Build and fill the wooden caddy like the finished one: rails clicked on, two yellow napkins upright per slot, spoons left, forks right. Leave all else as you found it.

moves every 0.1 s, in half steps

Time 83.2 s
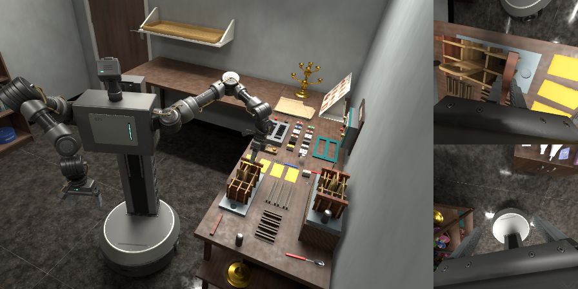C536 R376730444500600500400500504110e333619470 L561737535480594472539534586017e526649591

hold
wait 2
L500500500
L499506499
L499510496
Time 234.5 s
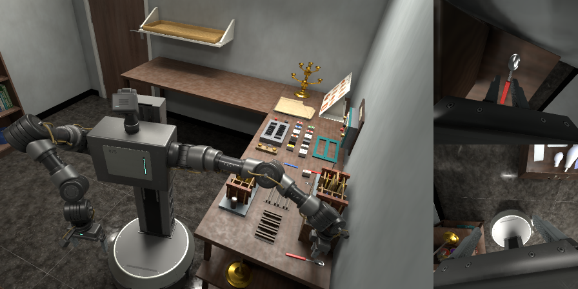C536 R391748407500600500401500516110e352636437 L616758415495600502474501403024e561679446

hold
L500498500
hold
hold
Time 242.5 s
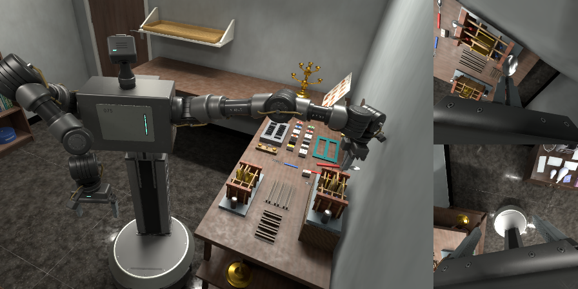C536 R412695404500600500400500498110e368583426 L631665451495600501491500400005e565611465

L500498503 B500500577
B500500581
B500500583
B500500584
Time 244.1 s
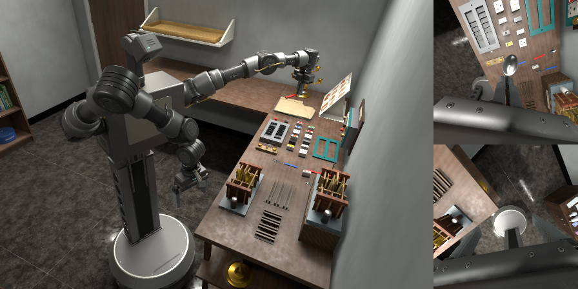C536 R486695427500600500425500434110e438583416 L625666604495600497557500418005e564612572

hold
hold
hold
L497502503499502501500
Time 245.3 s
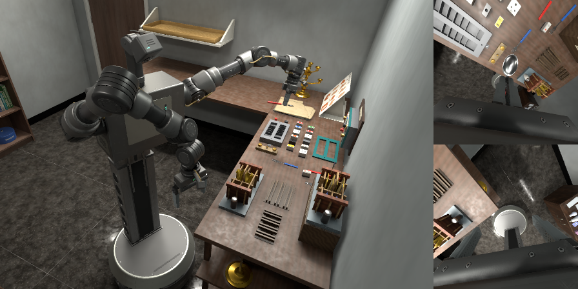C536 R486695427500600500425500434110e438583415 L608687606483596478497477403005e557610589

L449570446465560492500
L451564437462558489500
L451558425462556486500
L451552414459554483500
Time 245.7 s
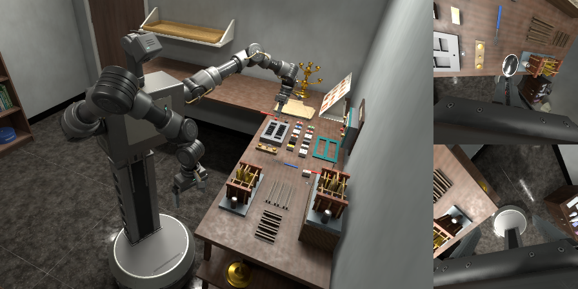C536 R486695426500600500425500434110e438583416 L599699596478591464461458418005e551613600

L450544404458552479500
L450534398457550478500
L450524390455548476500e472526543
L449514386455546473500
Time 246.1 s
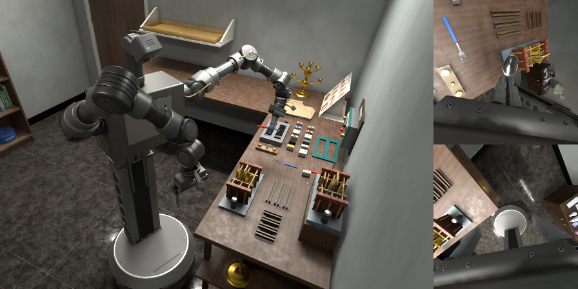C536 R486695427500600500425500434110e438583415 L588709574474580446426447458005e545620611

L446504380454544472500
L445492378453542471500
L442480381451540469500
L439472381451538469500
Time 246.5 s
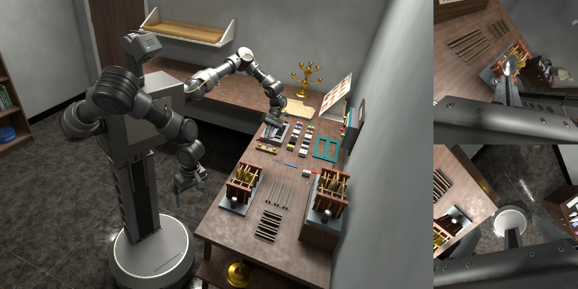C536 R486695426500600500425500434110e438583415 L577708549470565431409458500005e542624616

L439460384451534469500
L438452388451530469500
L439448401453526471500
L443448417458524474500
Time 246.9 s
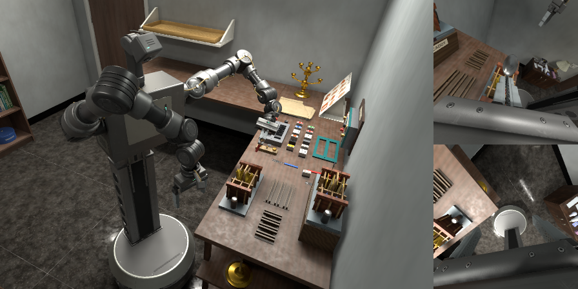C536 R486695426500600500425500434110e438583416 L565700526465547419406484531005e541628617

L456456440468518481500
L470468460478510488500
L486484480489504494500
hold
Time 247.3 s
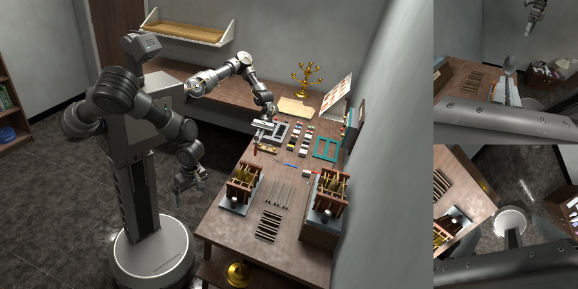C536 R486695426500600500425500434110e438583416 L558693517462537415409500540005e541630617

hold
hold
hold
L500526500
L499554499
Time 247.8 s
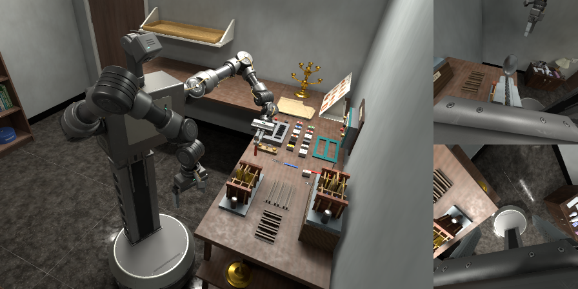C536 R486695426500600500425500434110e438583415 L558694517462537415409500541005e542630617

L499570499
L500568500
L501556501500500500500
L499540501
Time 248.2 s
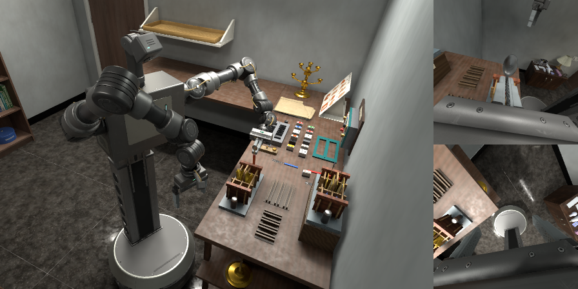C536 R486695426500600500425500434110e438583415 L558708517462536415409500541005e547637613

L499522499
hold
hold
L499498501
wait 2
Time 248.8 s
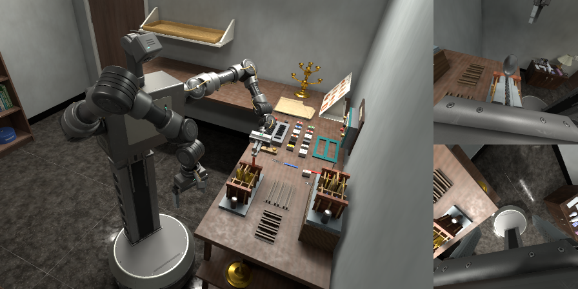C536 R486695426500600500425500434110e438583415 L558710517462536415409500541005e547638612

hold
L501502504500514503500
L504506507498526507500
L507528507498522507500
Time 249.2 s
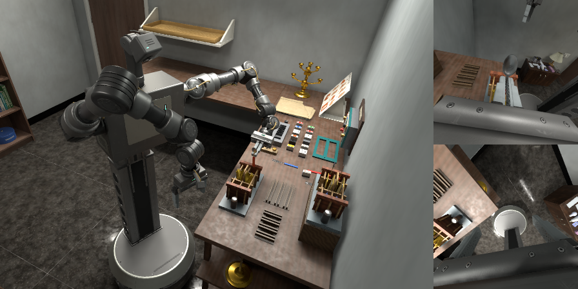C536 R486695426500600500425500434110e438583415 L558711518452534419414498550005e549641610

L507552507
L503568509
L501568510
L501564507
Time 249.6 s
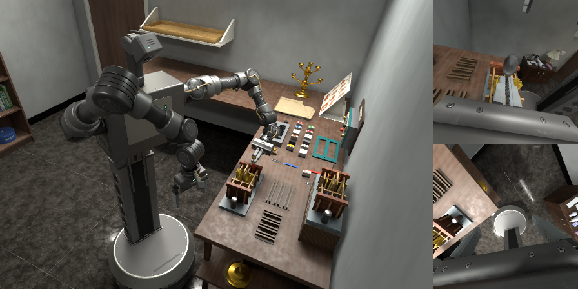C536 R486695426500600500425500434110e438583415 L559724520450534420415497552005e553648606

L503558506
L503548503
L503536503
L501530504
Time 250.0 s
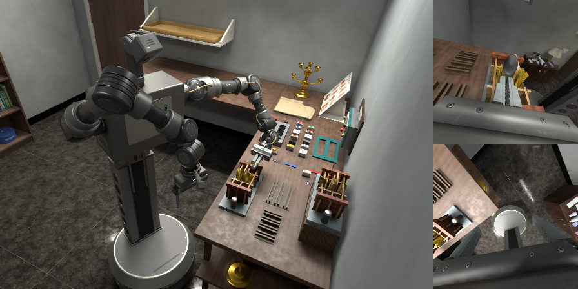C536 R486695426500600500425500434110e438583415 L560734520450534420415497552005e555655602

L498524504
L499514501
L500504500
hold
hold
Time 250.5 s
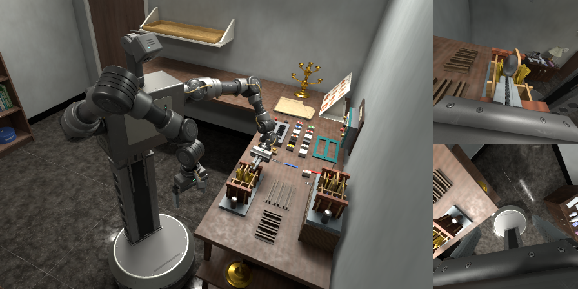C536 R486695426500600500425500434110e438583415 L560736521450534420414497552005e555657601

L500498500500500500510
hold
hold
hold
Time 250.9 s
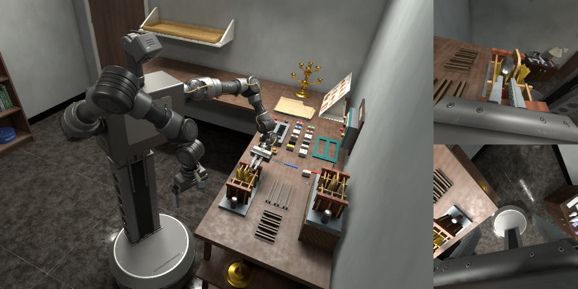C536 R486695426500600500425500434110e438583415 L560736521450534420415497552015e555657601

L501498501
L512492519
L522480534
L520444533
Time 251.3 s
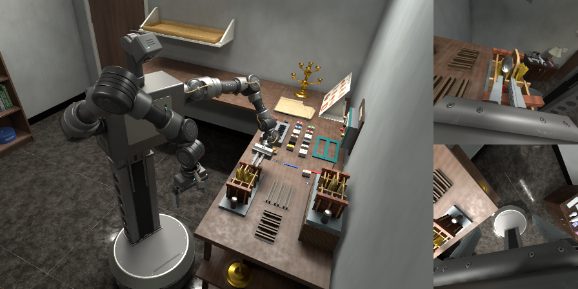C536 R486695426500600500425500434110e438583415 L563733525451534420414497552015e554655603

L509406519
L501380507
L499370501
L499370499
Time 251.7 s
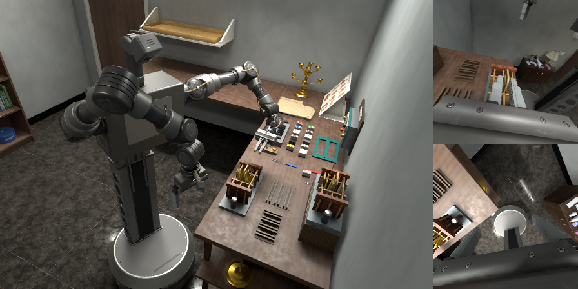C536 R486695426500600500425500434110e438583415 L563709527451535420414497551015e550641610

L500372500e462440536
L500372500e460450536
L500372500
L499380501
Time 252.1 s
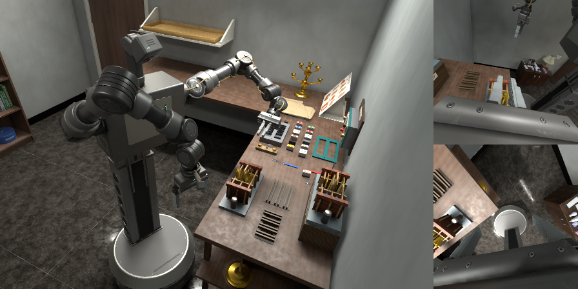C536 R486695426500600500425500434110e438583416 L564684527451535420414497552015e542629617

L500392500
L500418500
L499446499
L500474500
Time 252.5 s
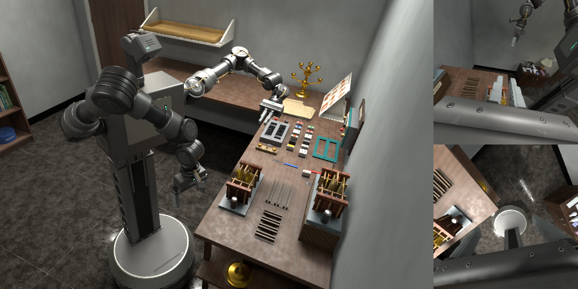C536 R486695426500600500425500434110e438583416 L563668527451535420414497552015e537624620

hold
hold
L499500499
hold
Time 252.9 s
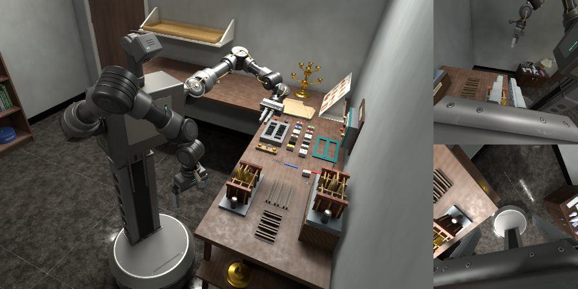C536 R486695426500600500425500434110e438583416 L564668527450534420414497552015e537624620

B500500498
B500500493
B500500484
B500500474
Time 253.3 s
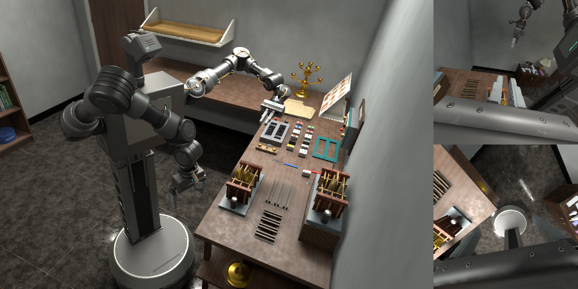C536 R484695425500600500423500436110e436583415 L564668523448534421416497554015e539624618

R497500497 L499500496 B500500464
B500500456
R497500497 L499498496 B500500448
B500500442
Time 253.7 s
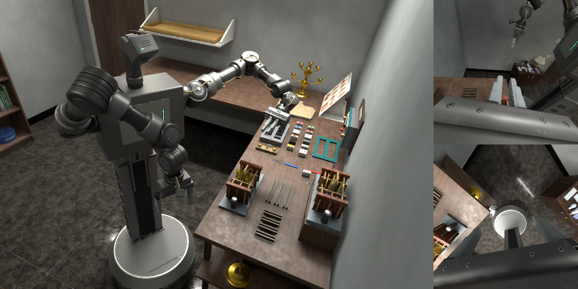C536 R471695417500600500415500447110e424583414 L563668504439534429424497564015e550625603

B500500435
L499500499 B500500429
B500500424
R496500498 L497500497 B500500420
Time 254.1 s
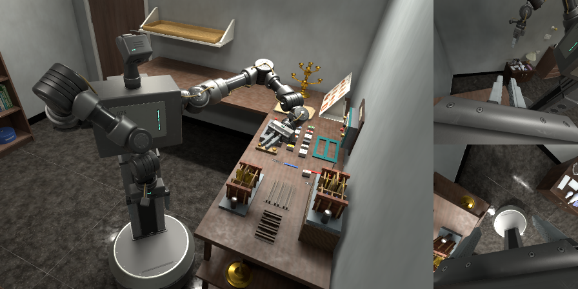C536 R449695408500600500406500465110e403583414 L557668474425534443438497579015e564625575

B500500417
B500500415
B500500412
B500500411
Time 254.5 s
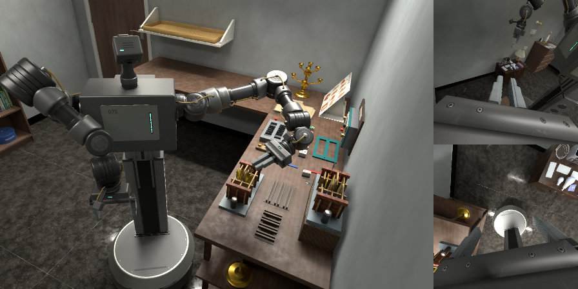C536 R421695404500600500401500489110e378583421 L542668441414534463459497591015e573625538

B500500412
B500500414
B500500416
B500500420
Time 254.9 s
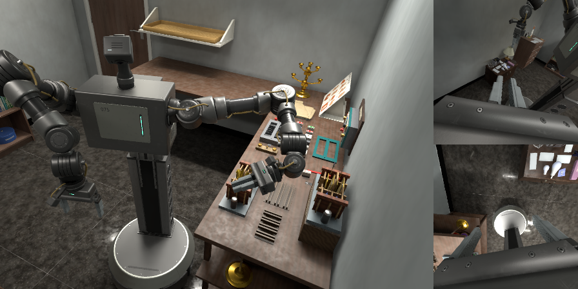C536 R393695406500600500401500513110e356583434 L520668413407534485483497598015e573625499

B500500424
B500500429
B500500435
B500500441
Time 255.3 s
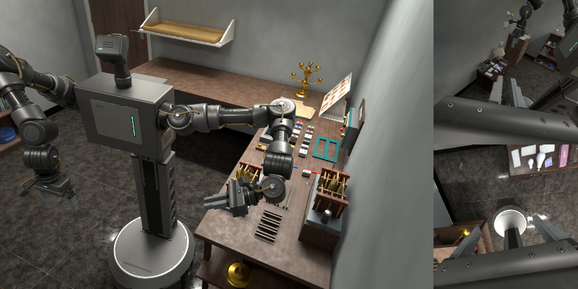C536 R372695413500600500405500532110e340583448 L497668395406534503502497600015e566625468

R501500499 L501498501 B500500448
B500500456
B500500465
R501500501 L501500501 B500500474
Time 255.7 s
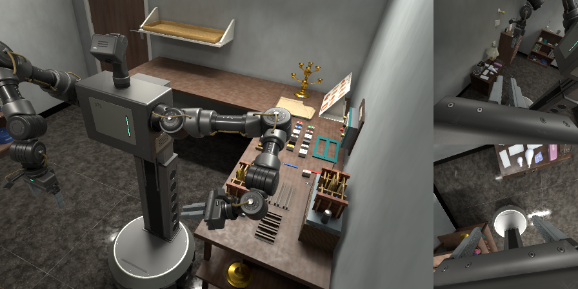C536 R360695419500600500410500543110e332583458 L482668387407534514514497599015e559625449

L504500502 B500500482
R503498500 L504500502
R503498500 B497500498
B490500501
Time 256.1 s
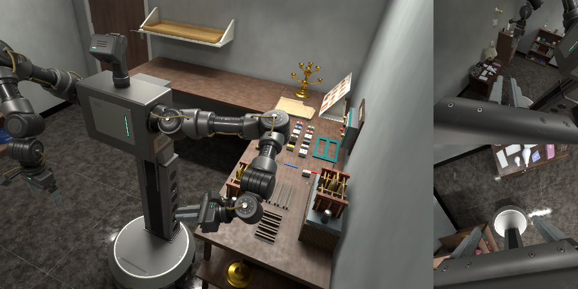C536 R358695421500600500411500546110e330583462 L480668386408534517516497599015e556624445

B481500501
B472500501
B464500500
B456500500
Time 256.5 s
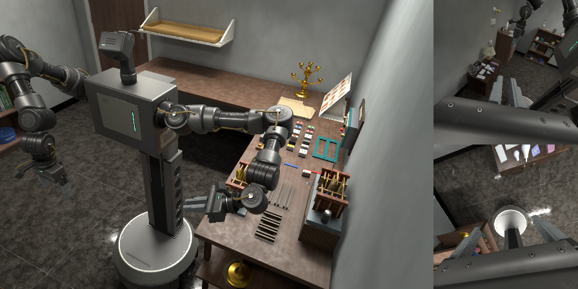C536 R364695432500600500411500545110e335583470 L486668397407534516516497599015e561624454

B449500500
B442500500
B437500500
B432500500
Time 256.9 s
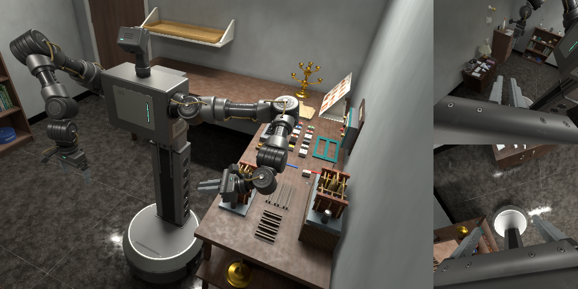C536 R375695453500600500411500545110e345583491 L496668418407534516516497599015e571624475

B428500500
B427500500
B425500501
B425500501
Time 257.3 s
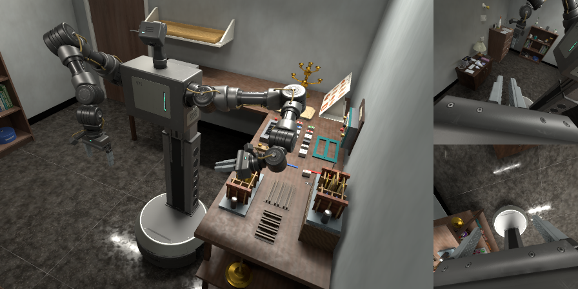C536 R388695480500600500411500545110e359583517 L510668445407534516516497599015e585624501

B425500500
B426500500
B430500500
B432500501
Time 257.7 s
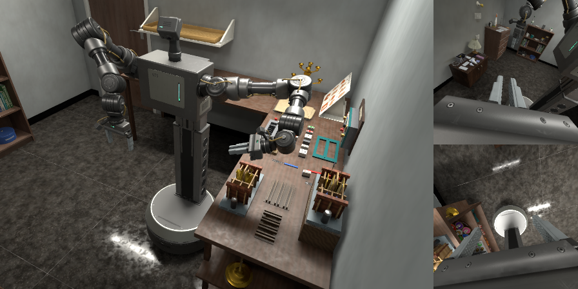C536 R402695507500600500411500545110e372583544 L524668472407534516516497599015e599624528

B438500500
B443500500
B451500500
B458500500
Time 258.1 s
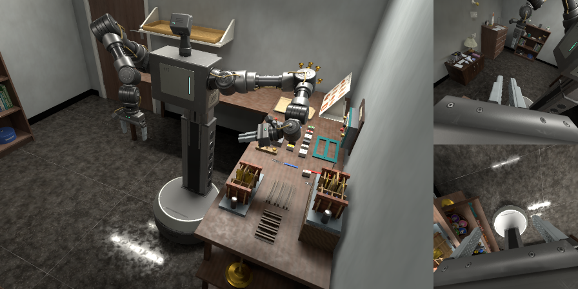C536 R412695527500600500411500545110e383583565 L534668492407534516516497599015e609624549

B465500500
B473500500
B482500500
B491500500
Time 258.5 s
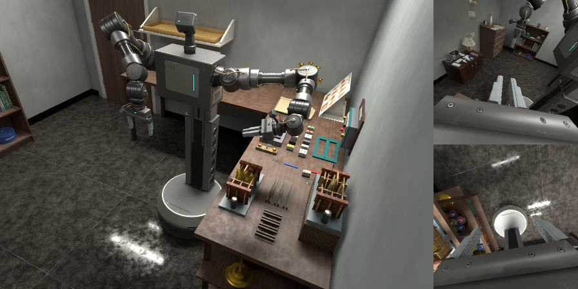C536 R417695536500600500411500545110e388583575 L539668501407534516516497599015e615624560

hold
hold
hold
hold
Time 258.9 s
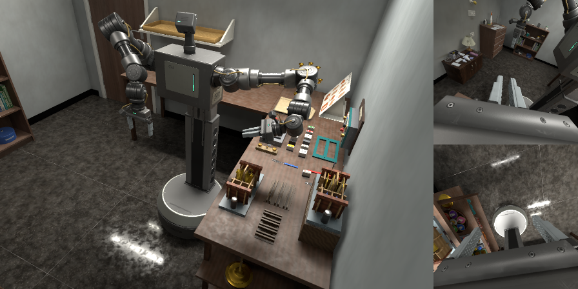C536 R416695535500600500411500545110e388583576 L538668500407534516516497599015e615625560

hold
hold
hold
hold
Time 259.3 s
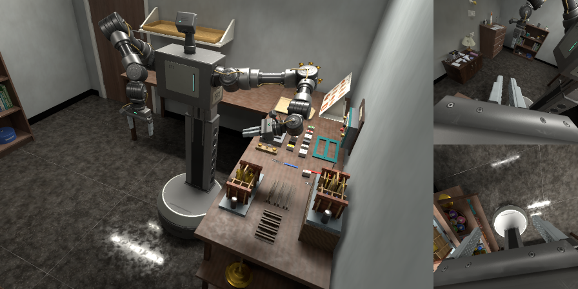C536 R417695535500600500411500545110e388583576 L539668501407534516516497599015e615624560

R499502499 L499502499
R500508500e500510500 L500508500e500510500
R500522503e500522500 L500520503e500522500
R500536503e500536500 L500536503e500536500
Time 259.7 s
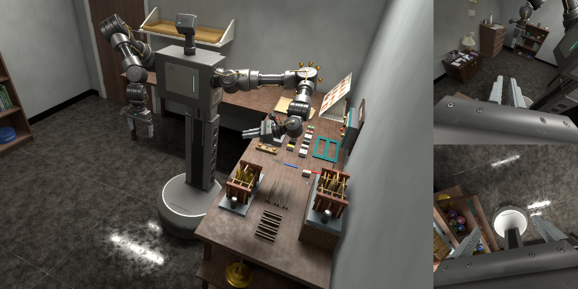C536 R417698536500600500411500545110e388585576 L539671501407534516516497599015e615626560

R500548500e500546497 L500548500e499542499
R499554499e500552494 L499556499e500548497
R499550499e500548497 L499550499e500546497
R500544500e500544500 L500544500e500544500
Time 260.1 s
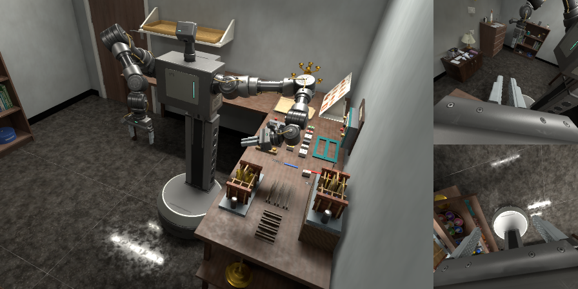C536 R417708535500600500411500545110e388595575 L539682501407534516516497599015e615636560

R501546501e500546500 L501544501e500544500
R500546503e500546500 L500544503e500546500
R500544500e500544500 L499544501e500544500
R499542499e499542501 L499542499e500544500
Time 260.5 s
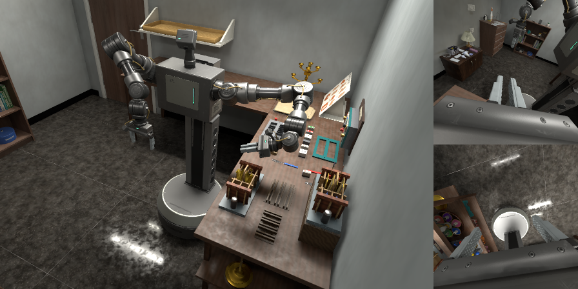C536 R417717535500600500411500545110e388604575 L539690501407534516516497599015e615645560

R500542500e500544500 L500542500e500544500
R499542501e500542500 L500540500e500544500
R499540501e500542500 L499542501e500542500
R500540500e500542500 L499542501e500542500
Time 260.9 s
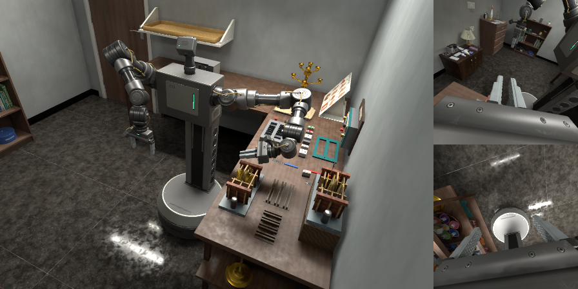C536 R417726535500600500411500545110e388613575 L539699501407534516516497599015e615653560

R500534500e501538504 L499534501e500540503
R500524500e501528507 L500522500e501534504
hold
hold
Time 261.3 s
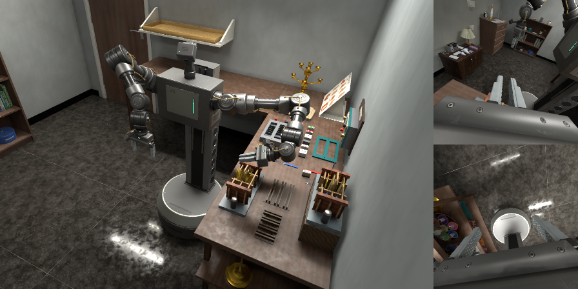C536 R417730535500600500411500545110e388619576 L539703501407534516516497599015e615660560

hold
hold
hold
L528506509513492493509
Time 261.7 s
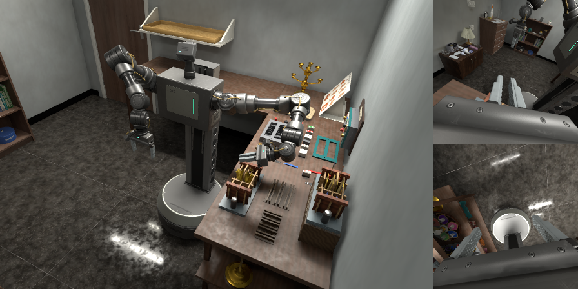C536 R417730535500600500411500545110e388619576 L539703501407534516516496599015e615660560

L558512520529482487500
L587516530543472481500
L602518538550464480500
L612520539556458480500
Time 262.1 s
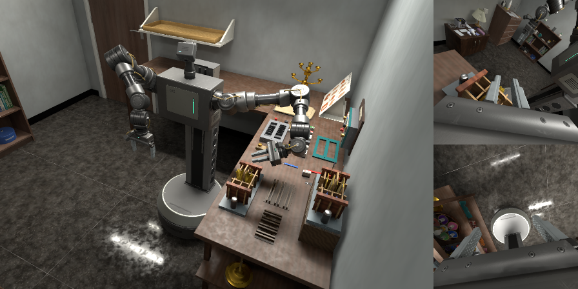C536 R417730535500600500411500545110e388619576 L557707507410542508492466594024e616653570

L611522538556456480500
L608522535556454483500
L607524536554452484500
L604526536553450486500
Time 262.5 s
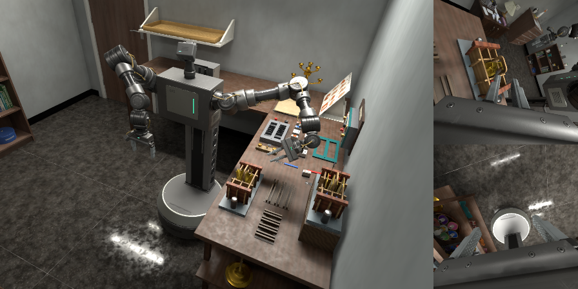C536 R417730535500600500411500545110e388619576 L579711515414551497460437566024e615647581

L605528538550448486500
L607532536548446487500
L607536536548444487500
L607542536547444488500
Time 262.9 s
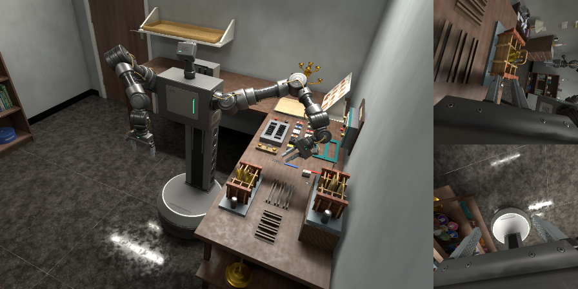C536 R417730535500600500411500545110e388619576 L601718522423561484437426521024e615645587

L608546538546444487500
L611550541544444485500
L609554542544444483500
L612558545544444483500
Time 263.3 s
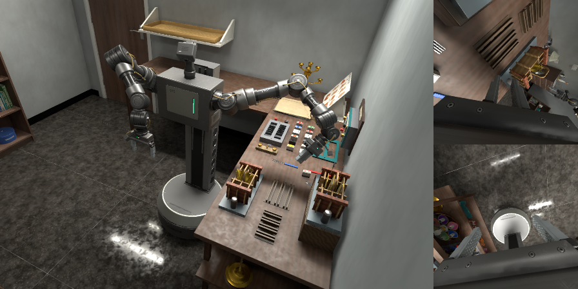C536 R417730535500600500411500545110e388619576 L623728531437575477431433471024e615646589

L613560547543444481500
L618562548542444477500
L621564548543444473500
L623562548542446468500
